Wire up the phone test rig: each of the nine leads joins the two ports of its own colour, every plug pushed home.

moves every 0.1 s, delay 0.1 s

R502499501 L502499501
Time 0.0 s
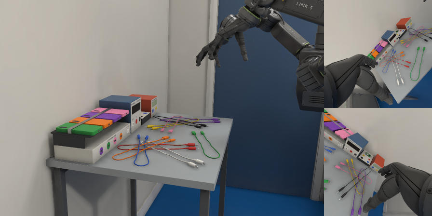C513 R553531611500600500411500545080t513490603i518589604m503590605r489590602l476588586e631479651 L549513492500600500589500455081t513510603i518411604m503410605r489410602l476412586e633496453

Lm500501500
Li498500500m500516499r500509501l500502501
Li496500500m500537488r500536496l502520506
R501499500 L501499500i496500500m501548468r502554473l505545497
Li497500500m502536463r502545457l506552474
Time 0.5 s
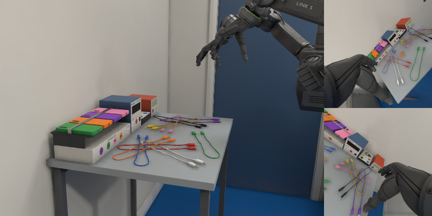C513 R553530611500600500411500545080t513490603i518589604m503590605r489590602l476588586e631479651 L549513493500600500589500455069t513510603i514411604m504447593r489445597l478433591e633496453

Lm501517472r502521459l504534460
Lm501504488
Lm500502494l500500487
Lm500500496l501500498
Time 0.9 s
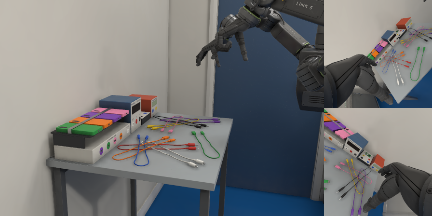C513 R552530611500600500411500545080t513490603i518589604m503590605r489590602l476588586e631479650 L549513492500600500589500455061t513511603i513411604m505464566r491466557l482467553e632496453

Rm500499500 Lm500500497r500500499l500500498
Ri498500500m500484499r500491501l500498501
Ri496500500m500463488r500464495l502480506 Ll500500498
Ri496500500m501452468r502446473l505455497
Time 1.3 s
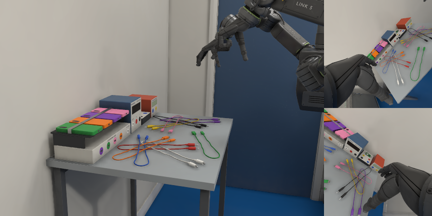C513 R552530611500600500411500545074t513490603i515589604m503563600r489567602l477576590e631479650 L549513492500600500589500455061t513511603i513411604m505464563r491466556l482468551e632496453

Ri497500500m502463463r502456456l506448473
Rm502483472l504466460
hold
Rm500499495l500500487
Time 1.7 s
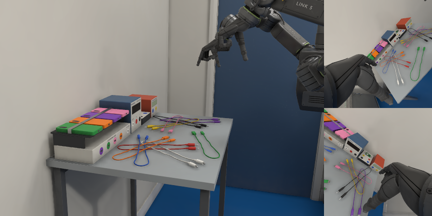C513 R552530611500600500411500545060t513489603i513589604m505536566r491533560l482532553e631479650 L549513492500600500589500455061t513511603i513411604m505464563r491466556l482468550e632496453

Rm500500496r500500495l500501495
R502501501t500506501i500495501 L502500501t500494501i500505501
R502503501t500509500i499490498 L502502501t500491500i500510498e503496502
Rt500512495i500488494 L502503500t500489496i500512494e504496502
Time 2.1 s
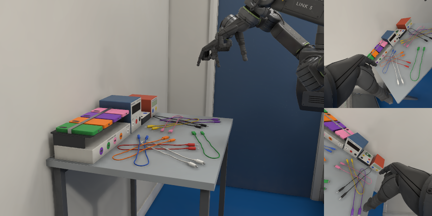C513 R553531611500600500411500545049t513496604i513580604m505536563r491533555l482533550e631479651 L549513493500600500589500455050t513504604i513420604m505464563r491466556l482468550e633496453

R501502500t500513489i500487487 Lt500487489i500513487e503496502
Rt500511488i500489489 Lt500488488i500511489
R501500500t500511491i500490493 Lt500489490i500510493
Rt501511495i501490498 Lt501489495i501510498
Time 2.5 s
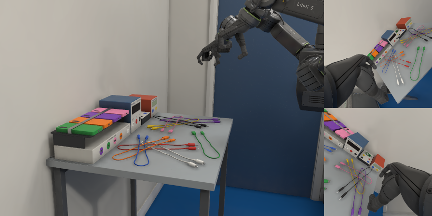C513 R552531611500600500411500545027t513511592i513566592m505536563r491533555l482533550e631479651 L549514492500600500589500455027t513489592i513434592m505464563r491466556l482468550e634495453

Rt501509498i501490499 Lt501491498i501511500
Rt501510499i501488500 Lt501490499i501512500
Rt501508500i501495500 Lt501491500i501505500
R503499501i501495500 L502498501t501494500i501504500
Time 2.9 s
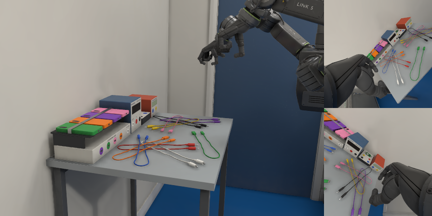C513 R552531611500600500411500545011t514522591i515555592m505536562r491533555l482533550e631479651 L549514492500600500589500455011t514477591i515445592m505464563r491466556l482468550e634495453

Rt500505500 L503498502t500495500
R503499501t500502498i502489496m500500499r500500499 Lt499503499i501507498m500500499r500500499l500499499
Rt500497500i500499500m500501500r500501500 Lt501491494i503516491m500500498r500500498l501500498
Rt500501500i499500500m500501500 Lt500499500i499500500m500499500r501500500l501500500
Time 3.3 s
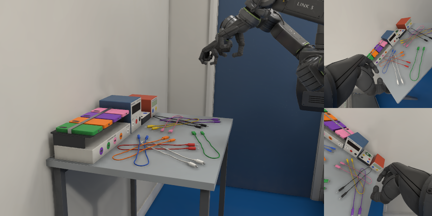C513 R553531611500600500411500545006t514524590i516549590m505537562r491534555l482533550e631479651 L550513493500600500589500455000t515473588i516456587m505464561r491466555l482467549e634495453

Rt500501501i499505502m500500501r500500501 Lt501493498i501503499m500500499r500500499l501500500
Lt500503502i498491504m500500501r500500501l500500501
R502498501 Lt500503502i499495502
R502495501e500496500 L502495500m500500501e500496500
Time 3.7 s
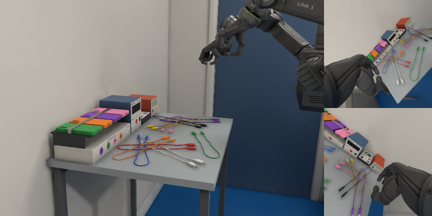C513 R553531611500600500411500545006t514526591i515553592m505537563r491534556l482533550e631479651 L550513493500600500589500455005t515473590i515448591m505464562r492466555l482467550e634495453

R502488501e500489499 L502488500e500489500
R502480500e499481499 L502479500e499481500
R501472500e500475499 L502472500e498475500
R501468500e500472499 L501467501e498472500
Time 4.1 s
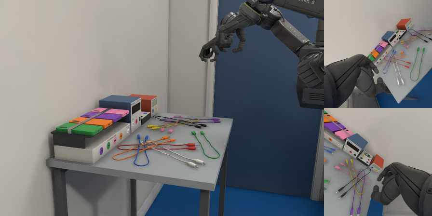C513 R553526611500600500411500545006t514526591i515553592m505537563r491534556l482533550e632474651 L550508493500600500589500455006t515474591i515448592m505463562r492466555l482467550e634490454

R501467501e500472499 L501467501e498471501
R502470501e500473500 L501470501e499472500
R502472501e499473500 L502472501e500473500
R502472500e499473500 L502472500e500473500
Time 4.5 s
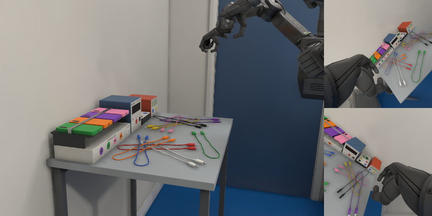C513 R553514611500600500411500545006t514526591i515553592m505537563r491534556l482533550e632464651 L550496493500600500589500455006t515474591i515448592m505463562r492466555l482467550e634480454

R501473500e499473499 L502473500e500473500
R501473500e499474499 L502473500e500474500
R501473501e499474499 L502473501e499474500
R502473501e499474500 L502473501e499474500
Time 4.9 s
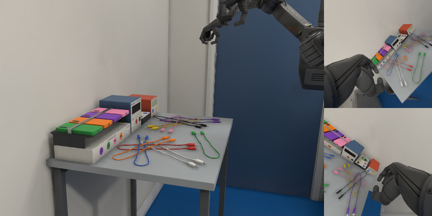C513 R553505611500600500411500545006t514526591i515553592m505537563r491534556l482533550e632455651 L550487493500600500589500455006t515474591i515448592m505463562r492466555l482467550e634471454

R502476501e499474500 L501475501e500474499
R502481500e498476500 L502481501e501477499
L502488500
hold
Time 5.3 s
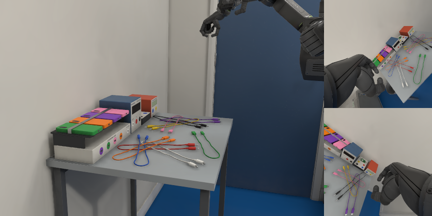C513 R553500611500600500411500545006t514526591i515553592m505537563r491534556l482533550e631447651 L550482493500600500589500455006t515474591i515448592m505463562r492466555l482467550e634463453

hold
L501498501
R502498501
hold
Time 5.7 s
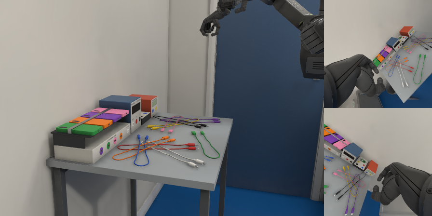C513 R553499611500600500411500545006t514526591i515553592m505537563r491534556l482533550e631447651 L550481493500600500589500455006t515474591i515448592m505463562r492466555l482467550e634463453

hold
B503500502
B511500508
B524501517
B536502525
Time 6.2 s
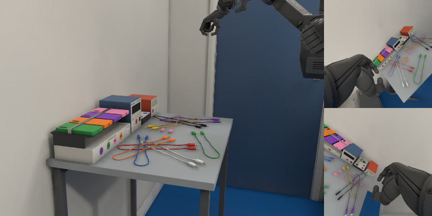C513 R551499610500600500410500543006t514526591i515553592m505537563r491534556l482533550e625447652 L549481492500600500590500457006t515474591i515448592m505463562r492466555l482467550e632463455

B545503531
B548503533
B548503533
B543503530
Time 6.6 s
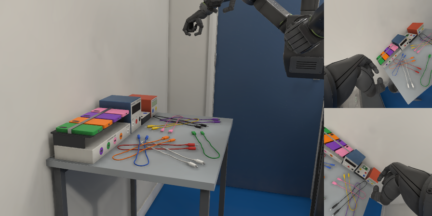C513 R526500606501600500406501535006t514526591i515553592m505537563r491534556l482533550e597447654 L536482488500600500594500465006t515474591i515448592m505463562r492466555l482467550e624463459

B534502524
B522501516
hold
hold
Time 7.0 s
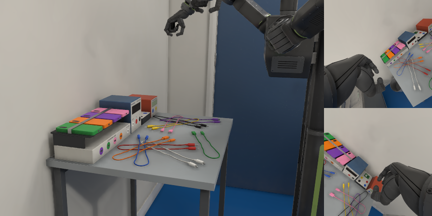C513 R512500602501600500404501529006t514526591i515553592m505537563r491534556l482533550e584447655 L529481485500600500596500471006t515474591i515448592m505463562r492466555l482467550e620463461

hold
hold
hold
hold
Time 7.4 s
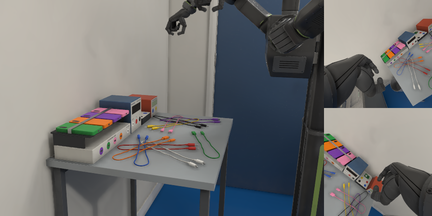C513 R514499602500600500404500529006t514526591i515553592m505537563r491534556l482533550e584447655 L531481485500600500596500471006t515474591i515448592m505463562r492466555l482467550e620463461

hold
hold
hold
hold
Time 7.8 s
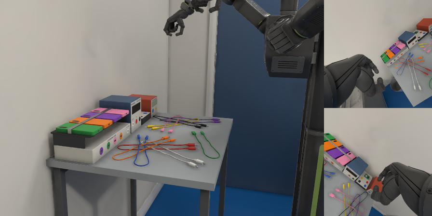C513 R513499602500600500404500529006t514526591i515553592m505537563r491534556l482533550e584447655 L530481485500600500596500471006t515474591i515448592m505463562r492466555l482467550e620463461

hold
L500500501
hold
hold
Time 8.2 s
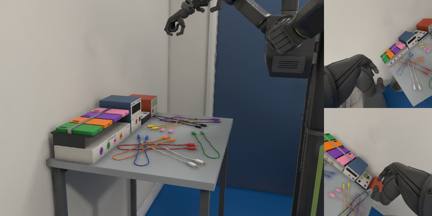C513 R513499602500600500404500529006t514526591i515553592m505537563r491534556l482533550e584447655 L530481485500600500596500471006t515474591i515448592m505463562r492466555l482467550e620463461

L500502503499502500500
L494511507497507499500
L485526514494515498500
L475542522491523498500e460519487
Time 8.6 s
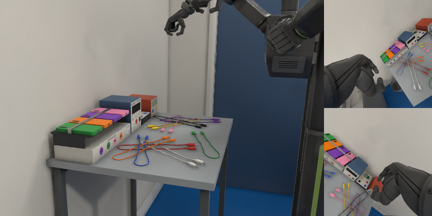C513 R513499602500600500404500529006t514526591i515553592m505537563r491534556l482533550e584447655 L529483486501600498594499467006t515474591i515448592m505463562r492466555l482467550e616464460

L469558533489532498500e447529485
L466571545489540499500e436539486
L469581558489547501500e429549491
L475587570491552505500e429559497
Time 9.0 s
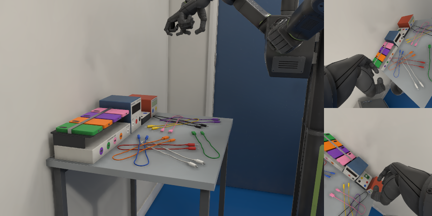C513 R513499602500600500404500529006t514526591i515553592m505537563r491534556l482533550e584447655 L516507499499599484570489430006t515474591i515448592m505463562r492466555l482467550e596475455

L484587580494554508500
L495583587498553511500
L504574590502551513500
L513562589506546514500e458575525
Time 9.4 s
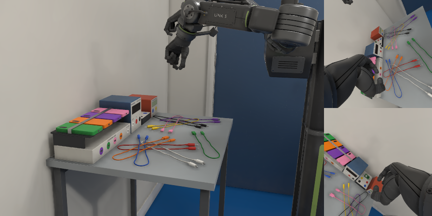C513 R513499602500600500404500529006t514526591i515553592m505537563r491534556l482533550e584447655 L512535526479597486518489402006t515474591i515448592m505463562r492466555l482467550e575499458

L518549583508540514500e469572528
L520536571509533514500e479560527
L518524556508524512500e487548524
L514514538506516508500e493533517
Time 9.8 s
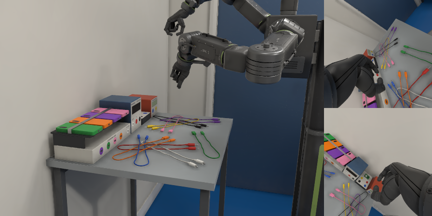C513 R513499602500600500404500529006t514526591i515553592m505537563r491534556l482533550e584447655 L517550552462592506478498402006t515474591i515448592m505463562r492466555l482467550e566520467

L509507521504509504500
L505502509502504502500
hold
hold
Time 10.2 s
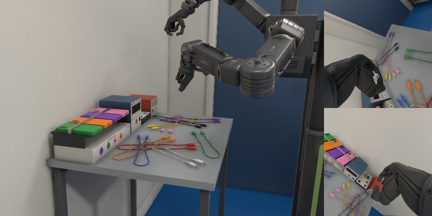C513 R513499602500600500404500529006t514526591i515553592m505537563r491534556l482533550e584447655 L518551557460591512471500404006t515474591i515448592m505463562r492466555l482467550e566525469

hold
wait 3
R502506504500497500500t500498500i500502500
R503515508500493500500
R505531517500486500500
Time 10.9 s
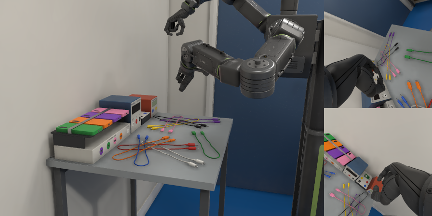C513 R513500602500600500404500527007t514525591i515554592m505537563r491534556l482533550e584448656 L518551557460591512471500404006t515474591i515448592m505463562r492466555l482467550e566525469

R506545524500479501500
R508558531499473501500e504533547
R509565534499469501500e507539549
R510569535499468501500e509544548
